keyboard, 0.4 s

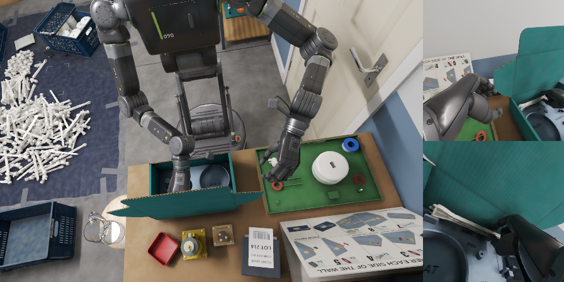R -193 898 168, -2 91 -41, -11 -41 -91, 0, tips 18 56 116, 23 78 127, 5 36 72, -9 33 67, -20 34 62. L 81 715 231, -57 79 -22, -8 22 97, 34, tips 15 -22 124, 21 -71 126, 4 -72 126, -13 -72 121, -27 -74 110. Base. Camera 1776, -10 90 42, 99 11 0

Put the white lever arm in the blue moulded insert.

R> f8 L> x1
